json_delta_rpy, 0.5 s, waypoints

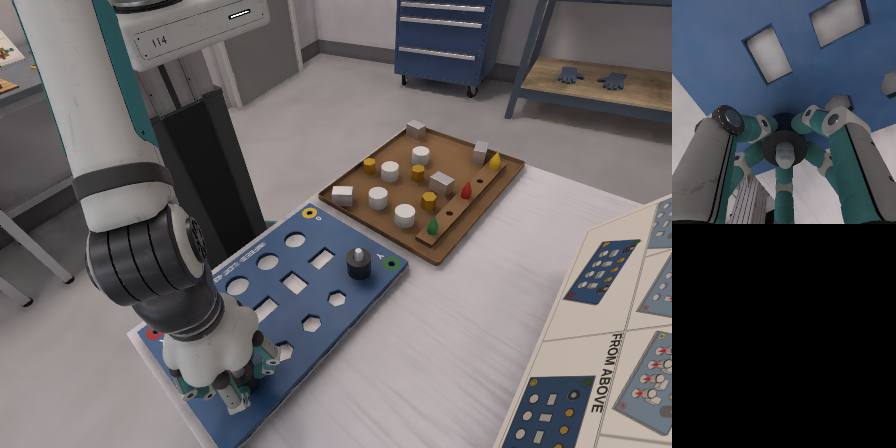R 627 -306 58, 0 0 -100, 99 16 0, 35, tips 0 -24 146, 24 -8 146, 15 21 146, -15 21 146, -23 -8 146. Camera 874 -326 513, -51 48 -71, 74 67 -8

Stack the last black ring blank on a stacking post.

{"arm": {"position": {"x": 0.0, "y": -0.2, "z": -0.7}, "rotation": {"roll": -0.1, "pitch": -0.1, "yaw": 0.0}, "grip": 0.26, "thumb": {"thumb_x": 0.0, "thumb_y": -5.3, "thumb_z": 0.4}, "index": {"index_x": 4.3, "index_y": -1.5, "index_z": 0.5}, "middle": {"middle_x": 2.4, "middle_y": 3.8, "middle_z": 0.6}, "ring": {"ring_x": -3.1, "ring_y": 4.0, "ring_z": 0.5}, "little": {"little_x": -4.0, "little_y": -1.8, "little_z": 0.6}}}
